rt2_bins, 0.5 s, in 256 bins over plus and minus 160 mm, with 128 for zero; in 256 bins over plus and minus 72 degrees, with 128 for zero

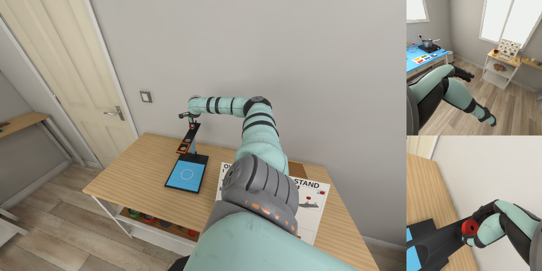R 438 -638 277, -1 2 -100, 68 -73 -2, 30, tips 13 19 104, 18 61 106, 3 61 106. L 434 301 601, 64 -40 -65, -43 -89 13, 81, tips 13 10 103, 18 -89 104, 3 -89 105. Base. Head -60 37. Camera 38 -76 726, 40 -69 -60, -87 -50 0

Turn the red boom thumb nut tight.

0 129 127 128 127 127 24 209 128 128 128 128 128 128 128 128 127 128 128 128 128 128 128 0 128 128 128 128 128 128 128 128 128 128 128 128 128 128
